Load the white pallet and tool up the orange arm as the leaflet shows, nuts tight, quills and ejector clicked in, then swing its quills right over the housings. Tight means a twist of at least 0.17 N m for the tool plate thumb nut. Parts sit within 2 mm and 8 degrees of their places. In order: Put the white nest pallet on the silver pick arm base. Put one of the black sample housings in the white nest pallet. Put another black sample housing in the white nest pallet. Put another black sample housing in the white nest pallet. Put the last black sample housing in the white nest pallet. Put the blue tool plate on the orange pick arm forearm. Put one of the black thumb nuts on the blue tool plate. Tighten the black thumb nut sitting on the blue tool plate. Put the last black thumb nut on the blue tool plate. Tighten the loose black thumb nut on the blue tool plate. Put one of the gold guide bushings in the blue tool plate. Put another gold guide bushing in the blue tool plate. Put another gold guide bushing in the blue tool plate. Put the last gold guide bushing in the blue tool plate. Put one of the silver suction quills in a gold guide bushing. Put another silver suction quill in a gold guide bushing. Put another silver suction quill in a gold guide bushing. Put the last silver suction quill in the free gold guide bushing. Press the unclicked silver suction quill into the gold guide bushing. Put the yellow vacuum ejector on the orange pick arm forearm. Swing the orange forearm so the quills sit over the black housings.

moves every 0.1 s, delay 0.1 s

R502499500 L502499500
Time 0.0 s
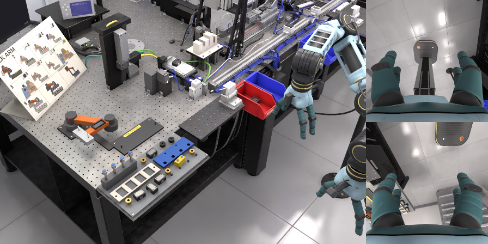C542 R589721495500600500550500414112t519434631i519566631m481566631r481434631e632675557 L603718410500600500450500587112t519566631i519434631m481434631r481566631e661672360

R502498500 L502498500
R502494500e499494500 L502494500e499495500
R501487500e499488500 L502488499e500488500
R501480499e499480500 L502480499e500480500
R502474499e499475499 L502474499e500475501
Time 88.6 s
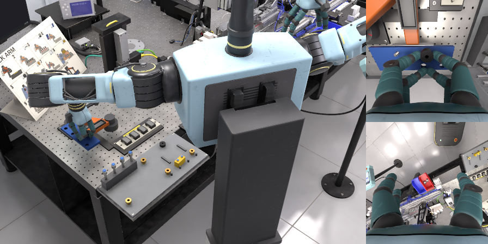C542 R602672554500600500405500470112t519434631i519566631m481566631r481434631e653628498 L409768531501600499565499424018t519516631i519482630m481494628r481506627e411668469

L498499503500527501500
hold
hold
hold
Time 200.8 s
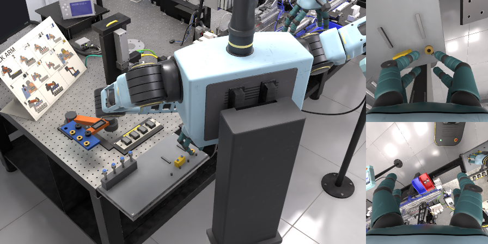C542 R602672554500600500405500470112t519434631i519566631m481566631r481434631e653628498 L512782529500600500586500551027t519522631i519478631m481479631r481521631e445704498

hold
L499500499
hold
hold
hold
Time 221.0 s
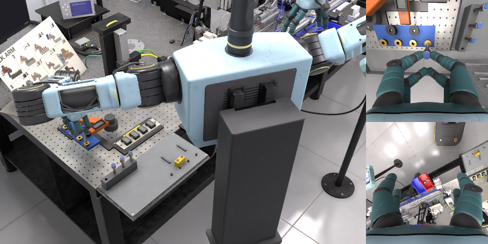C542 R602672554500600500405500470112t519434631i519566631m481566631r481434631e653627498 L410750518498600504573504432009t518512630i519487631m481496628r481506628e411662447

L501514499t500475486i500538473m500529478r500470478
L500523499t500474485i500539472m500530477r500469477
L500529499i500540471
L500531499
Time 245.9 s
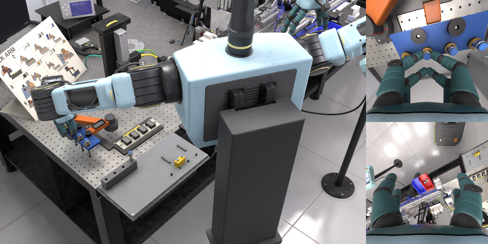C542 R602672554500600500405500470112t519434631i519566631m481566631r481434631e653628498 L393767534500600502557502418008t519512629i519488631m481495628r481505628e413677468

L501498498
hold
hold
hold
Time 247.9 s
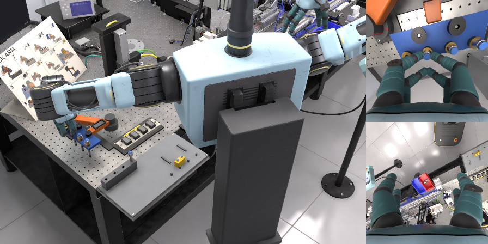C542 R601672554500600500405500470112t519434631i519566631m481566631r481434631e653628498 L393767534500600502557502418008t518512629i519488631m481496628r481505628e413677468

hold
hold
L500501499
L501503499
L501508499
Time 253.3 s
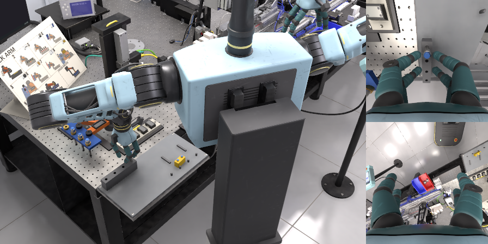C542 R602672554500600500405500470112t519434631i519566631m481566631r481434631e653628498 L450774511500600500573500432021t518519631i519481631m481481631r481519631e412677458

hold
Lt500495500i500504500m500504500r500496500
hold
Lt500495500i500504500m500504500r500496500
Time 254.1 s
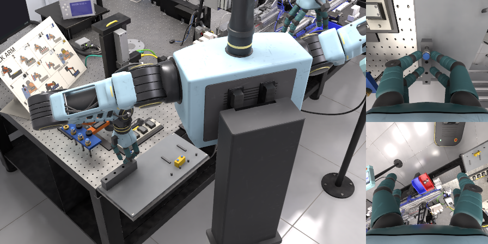C542 R602672554500600500405500470112t519434631i519566631m481566631r481434631e653628498 L450775511500600500573500432013t518513632i519484631m481487631r481514631e413678459

Lt500489496i500515495m500511495r500488495
Lt500483493i500524489m500519490r500481490
Lt500483492i500526487m500520489r500480489
Lt500483492i500527487
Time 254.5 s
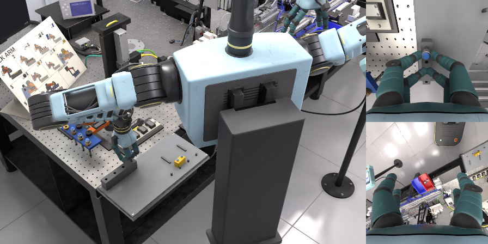C542 R602672554500600500405500470112t519434631i519566631m481566631r481434631e653628498 L450775511500600500573500432010t519511631i519485631m481494628r481506628e413678459

hold
hold
L501491499
L501482500
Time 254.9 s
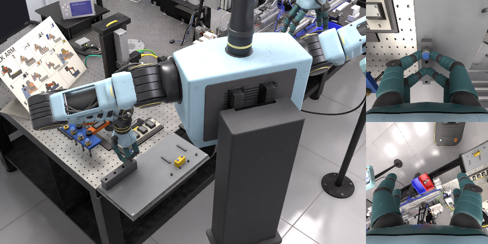C542 R602672554500600500405500470112t519434631i519566631m481566631r481434631e653628498 L450775510500600500573500432009t519511631i519486631m481495628r481505628e413678459

L500469500
L499458500
L496447503500498500500
L491441508500496500500
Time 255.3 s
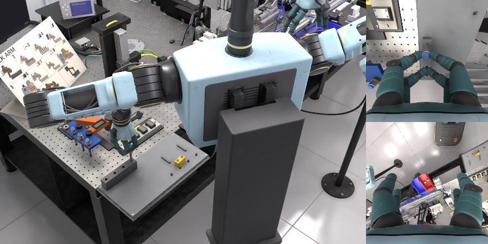C542 R602672554500600500405500470112t519434631i519566631m481566631r481434631e653628498 L450765511500600500573500432009t519511631i519486631m481495628r481505628e412674456

L479444517500493500500
L468451527500491500500
L457463536500491500500
L450473541500491501500
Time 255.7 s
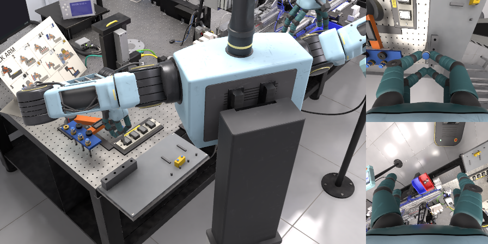C542 R602672554500600500405500470112t519434631i519566631m481566631r481434631e653628498 L443748517500600501578501437009t519511631i519486631m481495628r481505628e411667452

L445482541501491501500
L441487538501490501500
L436491533501490501500
L433493527501490501500
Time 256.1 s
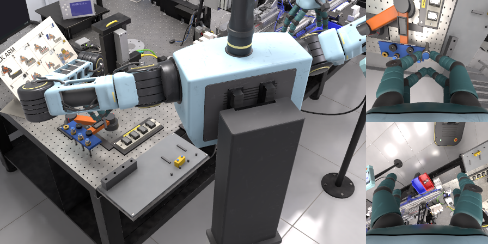C542 R602672554500600500405500470112t519434631i519566631m481566631r481434631e653628498 L425742530500600501584501446009t519511631i519486631m481495628r481505628e410668457

L431495521501491501500
L430498516501491501500
L432505512502490501500e502504518
L438512509502490502500e503506520
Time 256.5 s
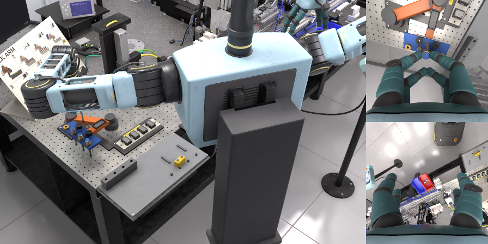C542 R602672554500600500405500470112t519434631i519566631m481566631r481434631e653628498 L403740538500600501589500455009t519511631i519486631m481495628r481505628e411669462

L454519505501492502500e504507517
L473522502501494502500e503508514
L488517500
hold
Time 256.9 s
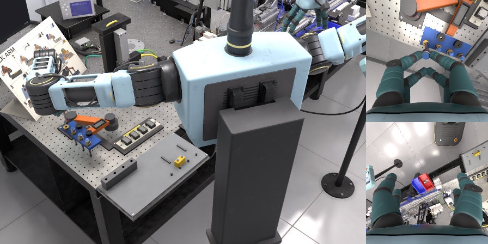C542 R601672554500600500405500470112t519434631i519566631m481566631r481434631e653627498 L389746540499600502593501463009t519511631i519486631m481495628r481505628e412671468

hold
hold
hold
Li500527486
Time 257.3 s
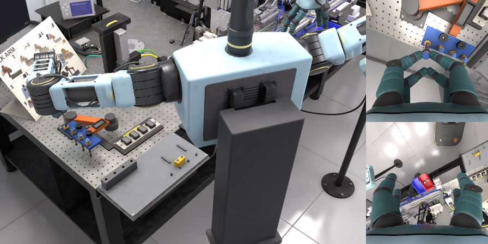C542 R602672554500600500405500470112t519434631i519566631m481566631r481434631e653627498 L388748540498600502593502464009t519511631i519486631m481495628r481505628e412672469

L501500498500500501500
L501500496
L501501495501500502500
L501502496
L501503498
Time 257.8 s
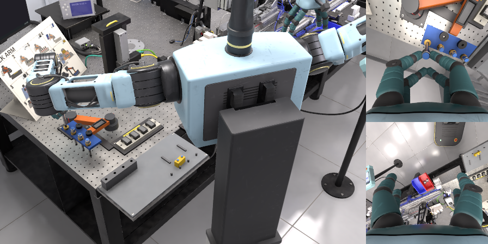C542 R602672554500600500405500470112t519434631i519566631m481566631r481434631e653627498 L388748539497600503593504464009t519511631i519486631m481495628r481505628e412672468

L501504499500500500500
L501504499
L501504499
L501503499
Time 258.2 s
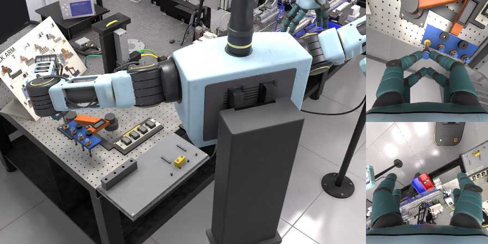C542 R602672554500600500405500470112t519434631i519566631m481566631r481434631e653627498 L388750539497600503593504464009t519511631i519486631m481495628r481505628e412672468

L501502499
hold
hold
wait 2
L500506499t500480490i499533480m500522486r500478486
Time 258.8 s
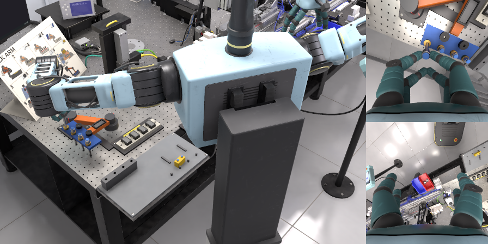C542 R602672554500600500405500470112t519434631i519566631m481566631r481434631e653627498 L388750539497600503593504464009t519511631i519486631m481495628r481505628e412672468

L500514499t500479489i499534479m500523485r500477485
L501524499
L501529499i499534479r500477485
L501531499
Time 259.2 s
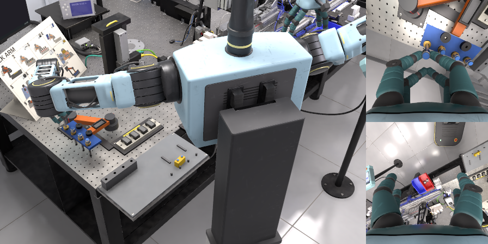C542 R602672554500600500405500470112t519434631i519566631m481566631r481434631e653627498 L388754539497600503593504464009t519511631i519486631m481495628r481505628e412674469

L501529499
L501524499
L500519498
L500514499
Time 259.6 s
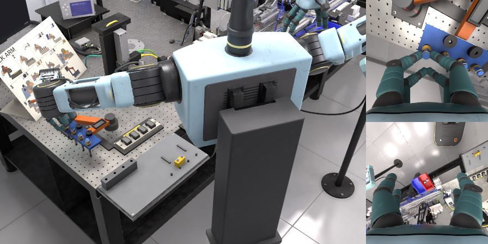C542 R601672554500600500405500470112t519434631i519566631m481566631r481434631e653627498 L388764539497600502593504464009t519511631i519486631m481495628r481505628e414678472

L500511499
L501509499
L501510499t500479489i499534478m500524484r500476484
Lt500479489i499535477r500475483
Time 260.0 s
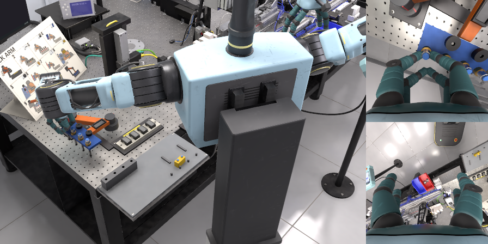C542 R602672554500600500405500470112t519434631i519566631m481566631r481434631e653627498 L388767539497600504593504464008t519510630i519486631m481495628r481505628e415680473

L500508499i499536476m500525482r500474482
L500504499t500476487i500537476m500527481r500473481
L500499499t500475486i500538475m500528480r500472480
L500497499i500539474m500528479r500472479
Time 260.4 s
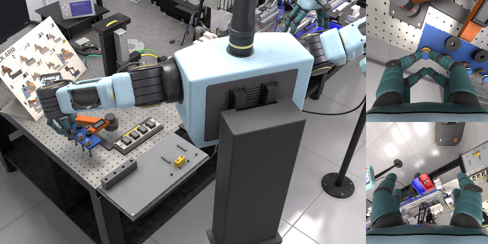C542 R602672554500600500405500470112t519434631i519566631m481566631r481434631e653627498 L388767539497600504593505464008t519510630i519485631m481495628r481505628e415680473

L500496499
L500496499
Li500538475m500528480r500472480
hold
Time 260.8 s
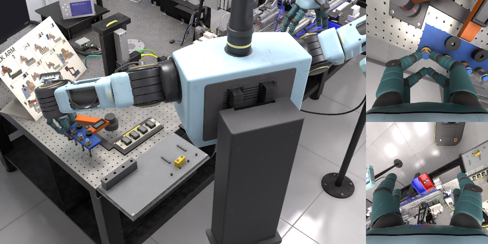C542 R601672554500600500405500470112t519434631i519566631m481566631r481434631e653627498 L388767539497600503593504464008t519510630i519486631m481495628r481505628e415679473

hold
hold
Lt500476486i500537476m500527480r500473480
L501500499t500487494i500521491m500515492r500485492
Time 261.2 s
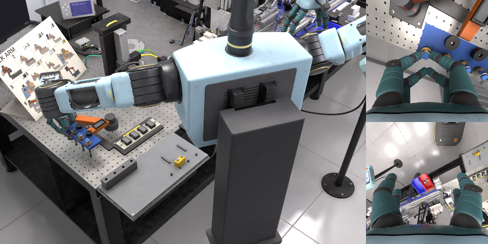C542 R602672554500600500405500470112t519434631i519566631m481566631r481434631e653627498 L388766539497600503593504464008t519510630i519485631m481495628r481505628e415679473

L501502499t500499500i500500501m500500501r500500501
L501503499t500502500i500498500m500498500r500502500
Lt500504500i500497499m500496500r500504500
hold
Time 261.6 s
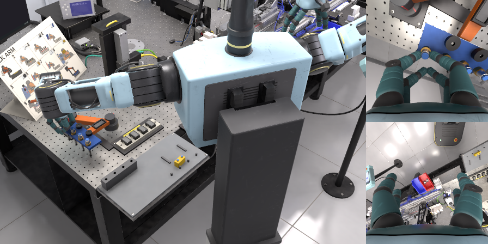C542 R602672554500600500405500470112t519434631i519566631m481566631r481434631e653627498 L388767539497600503593504464011t519511630i519483632m481494629r481506629e415679473

L500500499
L500496499i500499500
L500489499t500502500i500501500m500496501r500504501
L501476499t500504501i500500501m500493502r500507502
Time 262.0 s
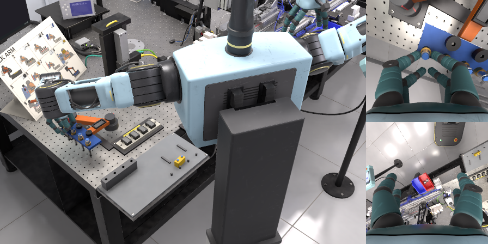C542 R602672554500600500405500470112t519434631i519566631m481566631r481434631e653627498 L388767539497600503593504464017t519514630i519481631m481491628r481510629e415679473

L501462499m500492502r500508502
L507463494499500499500
L517479484498500498500t500502500m500496501r500504501
L523498479497500497500
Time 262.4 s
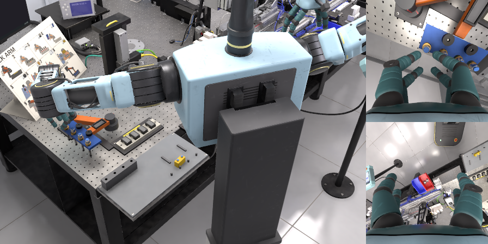C542 R602672554500600500405500470112t519434631i519566631m481566631r481434631e653627498 L389758539497600503593504464021t519518631i519481631m481484630r481517630e413675469

L522509480
L516511486
L509507492499499498500
Lm500499500
